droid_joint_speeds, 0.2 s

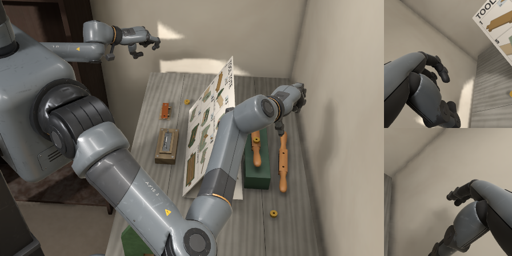R joints -6 63 -6 122 16 -39 36, 591 -367 339, 51 -14 -85, 86 20 48, 96, tips 17 -13 122, 29 106 123, 6 107 125, -13 40 67. L joints 9 57 -32 111 7 -28 37, 620 243 244, 50 1 -86, -78 43 -45, 22, tips 17 -19 108, 26 -71 108, 6 -44 74, -13 -40 66. Torso joints 801. Base. Camera -188 -747 1063, 53 50 -69, 69 -72 0

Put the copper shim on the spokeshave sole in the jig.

[0.03, 0.00, -0.02, -0.03, 0.00, 0.00, 0.00, 0.00, 0.000, 0.000, 0.000, 0.000, 0.000, 0.000, 0.000, 0.000, 0.000, 0.000, 0.000, 0.000, 0.50, 0.06, -0.76, -0.44, 0.56, 0.12, -0.27, 0.89, 0.003, -0.029, -0.007, -0.001, 0.026, -0.009, 0.000, 0.000, 0.000, -0.001, -0.001, -0.007, 0.001, 0.000, 0.000, 0.00]
